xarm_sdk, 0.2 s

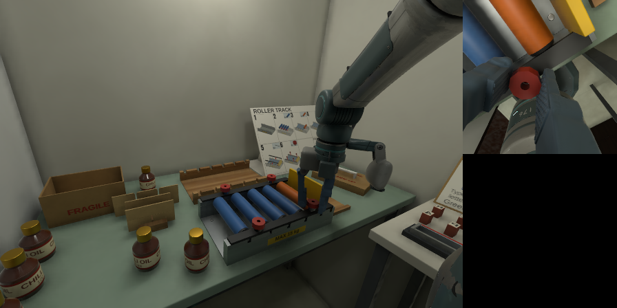R 343 -206 76, 0 -1 -100, -79 -61 1, 29. Base. Camera 60 212 377, 82 -46 -34, -48 -88 3
arm.set_servo_cartesian([343.1, -205.6, 75.6, 179.7, -0.1, -52.4])
arm.set_gripper_position(270)
base.move(0.0, 0.0, 0.0)

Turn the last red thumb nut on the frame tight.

arm.set_servo_cartesian([342.6, -202.3, 74.9, 180.2, -0.3, -68.6])
arm.set_gripper_position(169)
base.move(-0.1, 0.0, 0.0)
